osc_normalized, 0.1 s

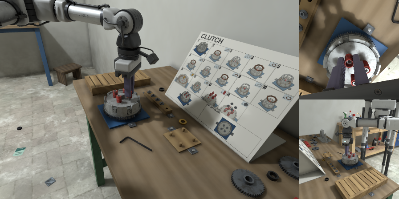R 579 -233 94, 0 0 -100, -100 -4 0, 16. Base. Camera 71 -459 392, 83 25 -51, 31 -95 5

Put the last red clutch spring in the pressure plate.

[0.000, 0.000, -0.014, 0.000, 0.000, 0.000, 1.00, 0.000, 0.000, 0.000]
